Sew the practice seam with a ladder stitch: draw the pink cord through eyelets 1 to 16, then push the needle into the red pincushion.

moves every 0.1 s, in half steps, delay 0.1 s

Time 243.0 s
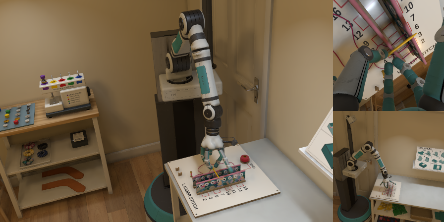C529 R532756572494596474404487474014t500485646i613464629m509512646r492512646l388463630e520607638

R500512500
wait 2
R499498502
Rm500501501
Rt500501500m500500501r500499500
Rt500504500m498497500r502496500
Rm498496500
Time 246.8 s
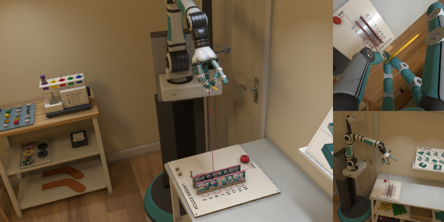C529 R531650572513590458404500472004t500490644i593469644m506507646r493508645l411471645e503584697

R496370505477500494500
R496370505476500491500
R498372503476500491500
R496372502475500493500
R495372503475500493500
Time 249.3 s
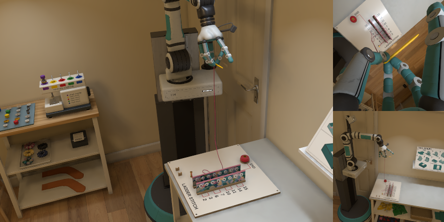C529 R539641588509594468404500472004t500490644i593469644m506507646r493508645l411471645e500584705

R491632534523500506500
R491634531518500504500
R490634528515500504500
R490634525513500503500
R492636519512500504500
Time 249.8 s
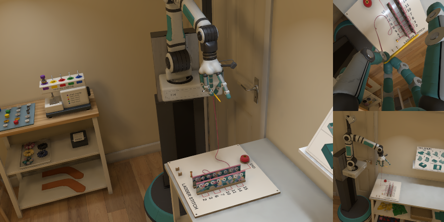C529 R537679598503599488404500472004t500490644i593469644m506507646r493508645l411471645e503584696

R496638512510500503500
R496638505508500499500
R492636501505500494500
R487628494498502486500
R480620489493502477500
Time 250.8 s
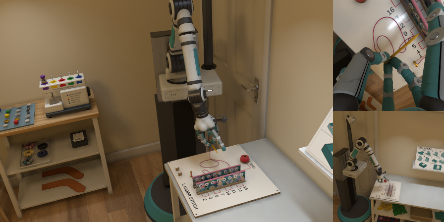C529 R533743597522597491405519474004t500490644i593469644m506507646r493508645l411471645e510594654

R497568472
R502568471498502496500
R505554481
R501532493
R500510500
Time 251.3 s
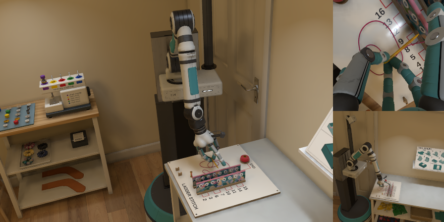C529 R533760590528595488406525475004t500490644i593469644m506507646r493508645l411471645e510606637

hold
R499498502
hold
hold
R497500495504504485500
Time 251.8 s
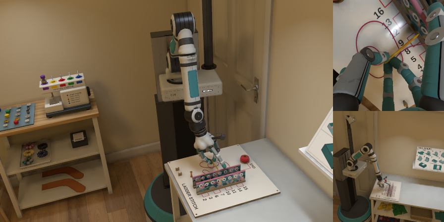C529 R533762590528595488406525475004t500490644i593469644m506507646r493508645l411471645e510608636

R497504488508506471500
R499506482504506475500
R505506478498504486500
R508504473493500492500
R508504468490500497500
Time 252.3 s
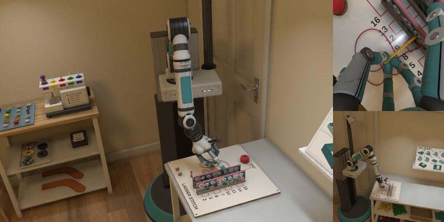C529 R534763586543590489411540480004t500490644i593469644m506507646r493508645l411471645e505612631

R508504468491500498500
R508502471494500498500
R507500475
R506498479
R503498490
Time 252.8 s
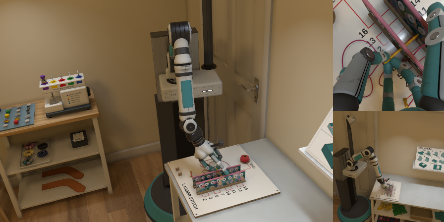C529 R536764577545588484412541477004t500490644i593469644m506507646r493508645l411471645e506616628

R500498497
hold
hold
R499498502t500505498i501500499m496496497r504496498l498499499
Rt500501500i509497494m499500499r501500499l489496494
Rt500496502i512496492m502504501r498504501l483495489
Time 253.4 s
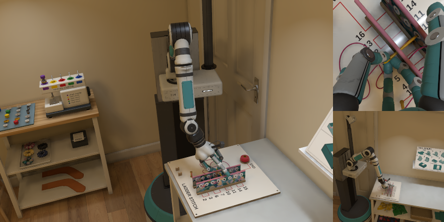C529 R537764576545588483412541477004t500490645i593469644m506508646r493508645l410471645e506616627

Rt500495502i513496491m502505501r498505501l485495490
Rt500495501i512496491r498504501l488496491
Ri509497493l491497492
Rt500499500
hold
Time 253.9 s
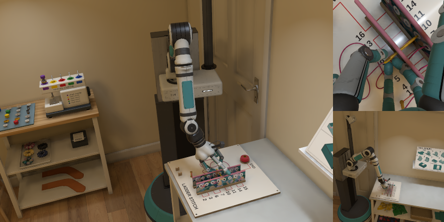C529 R537764575545588483412541477014t500484647i611464631m509512647r491512646l390464632e506616627

hold
hold
R496498512
R489498530
R493498535498506503500
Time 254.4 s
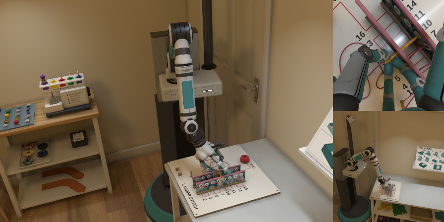C529 R537764576545588484412541477015t500484647i613463629m509513647r491513647l387463629e506616628

R503496528494518511500
R511496522493524515500
R514496511495526516500
R517496498495526516500
R514498486496518512500
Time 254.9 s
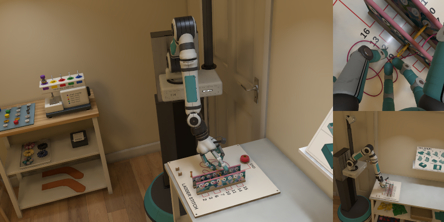C529 R538764582533591473405531491015t500484647i613463629m509513647r491513647l387463629e512611633

R510498475
R508498471
R508498471
R505498481
hold
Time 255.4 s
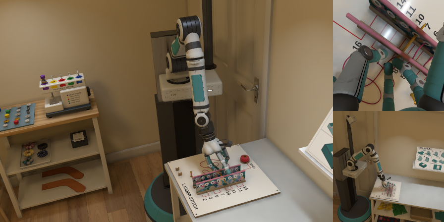C529 R541764576525592469403526498015t500484647i613463629m509513647r491513647l387463629e517612632

R496488502503496500500
R491478505506492499500m501500500
R488474508506490499500
R489474507506490499500
R494478498508486499500
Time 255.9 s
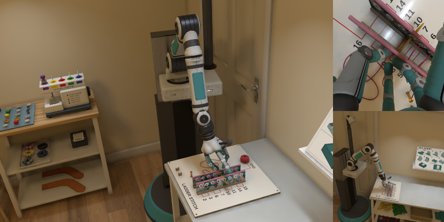C529 R540760575527593474404526494015t500484647i613463629m509513647r491513647l387463629e515610634

R496484486510482500500
R494486485510482500500
R494486485511482499500
R494484485511482499500
R496484486510482500500
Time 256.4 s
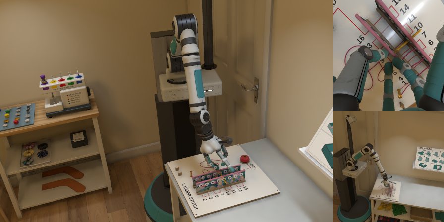C529 R539756573531594487406528481015t500484647i613463629m509513647r491513647l387463629e512610634

R496486486508482499500
R500488474512476497500
R506492451518468497500
R510498436521462496500
R512504433521458496500
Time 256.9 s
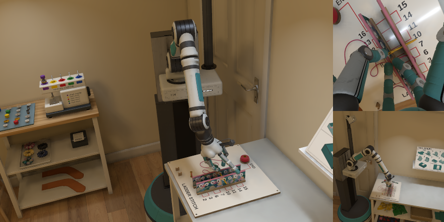C529 R540753565533594506412532464015t500484647i613463629m509513647r491513647l387463629e511616628

R513518442519462495500
R510534455515470497500
R505542478508482499500
R501538498
R502526507
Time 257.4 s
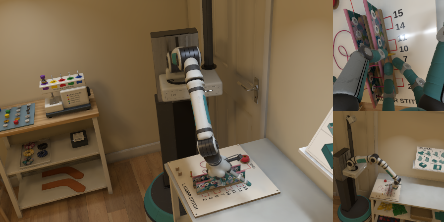C529 R542760552529591531427542446015t500484647i613463629m509513647r491513647l387463629e514641614

R505514507
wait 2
R499498502
hold
Rt500502500m499498500r501498500
Rt500505500m497496500r503496500
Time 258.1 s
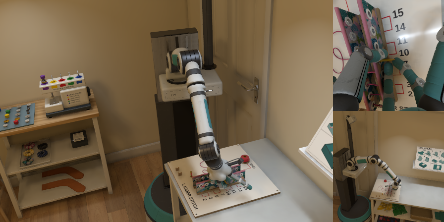C529 R544764553529591531427542445015t500484647i613463629m509513647r491513647l387463629e514643613

Rt500505500m497496500
Rt500502499m498498499r501498499
Rt500505497i497501503m497496497r503496497l501500501
Rt500508495i494502505m495494495r505494495l503501503
Rt500508496i494502505m495494496r505494496l506502505
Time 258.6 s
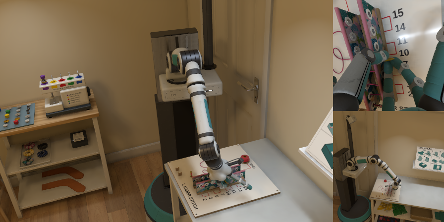C529 R544764553529591531427542445007t500489646i612463630m507509646r493509646l388463629e514643613

Ri494502505l506502505
R497498500500504500500i494502505l506502505
R500498497503516505500i494502505m496494496l506502505
R502496491507528511500i494502504l506502504
R505494481508534512500i494502504l506502504
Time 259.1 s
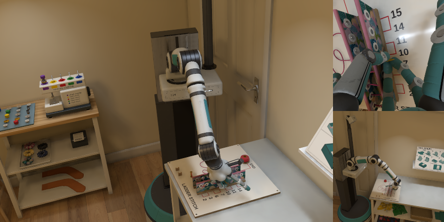C529 R544764553529591530424541450003t500491645i603466637m506509646r494507645l396466636e514643613

R509492469507532508500i494502504l506502504
R512492459500518503500i493502504l506502504
R512490453493504499500i495502503l506502504
R513482452484500495500t500503498m496497498r502497498l506502504
R513470454473500489500i498501501l506502503
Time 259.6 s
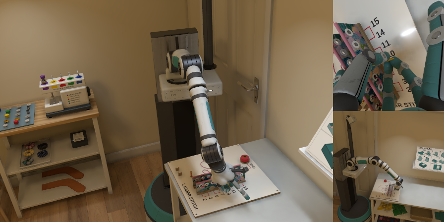C529 R547763543530592526413537468003t500491645i594469643m507508645r494507645l405469642e515649611

R511446457458498479500l504501502
R509426463446496475500t500504498r502498499
R507412465448496482500
R510406462457496489500
R516404461462494493500i499500500
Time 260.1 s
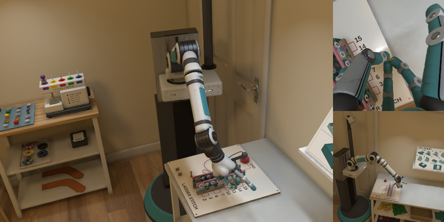C529 R551747530545589491420535452004t500490646i592470644m507508646r494507645l410470645e512631618

R516406467467488494500r503498498l499500500
R521424483477468500500
R526454503491442508500
R532490528502418520500
R531518551509400530500t500505497
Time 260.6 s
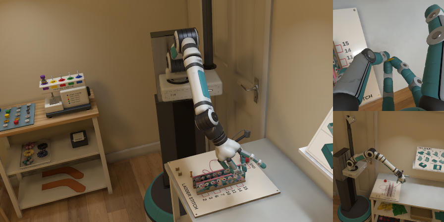C529 R557726523551584482437522425004t500490646i591470644m507508646r494507645l409470645e513623623

R529530566507394533500t500506497i499500500m496496497r503497498
R520532577501394531500r504496497
R508532583493394528500t500507496i499501501m495495496
R494534585489392524500
R481536585485392519500
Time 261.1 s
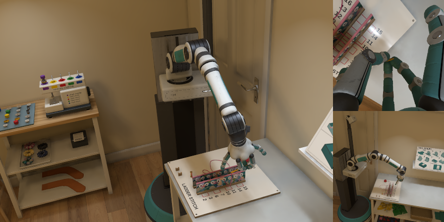C529 R563734542519596521524516404003t500491646i590471645m507508646r494507645l409470645e525633619

R469536580482394516500
R457536573478394511500
R446538567479394507500
R438540555480396502500
R436540541481402498500
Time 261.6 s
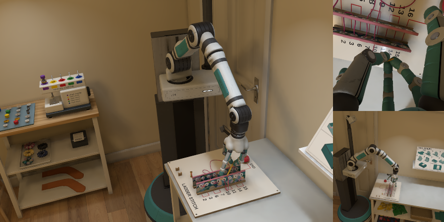C529 R552745562490599505594511468003t500491645i589471645m507508646r494507645l409470645e529617632

R444536529484418495500
R458532520488440496500
R477528510494468498500
R492520504
R499510502t500504497m496496497
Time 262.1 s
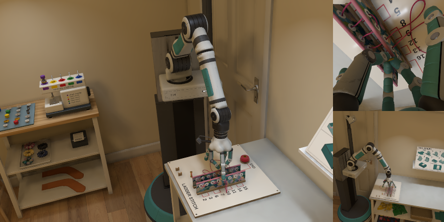C529 R540755569496599486594508532003t500491645i589471645m507508646r494507645l409470645e523611635

R499502502500500500500t500503498m496497498r503497498
Rt500504498
Rt500505498m496497498
Rt500507496m496496497r504496497
hold
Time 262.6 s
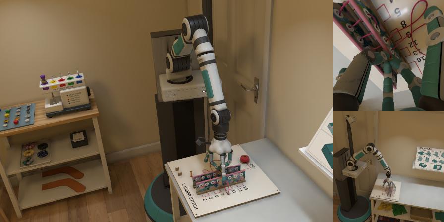C529 R540757569496599486594508533003t500490646i589471645m506507646r494507645l409470645e523612634

hold
hold
Rt500506497m496495497
hold
hold
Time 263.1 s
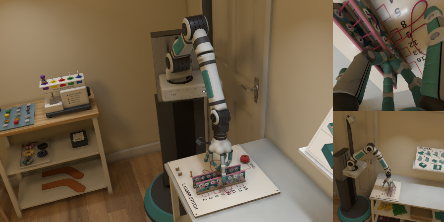C529 R540757569496599487594508533003t500490646i589471645m507507645r494507645l409470645e523612634

hold
hold
hold
hold
hold
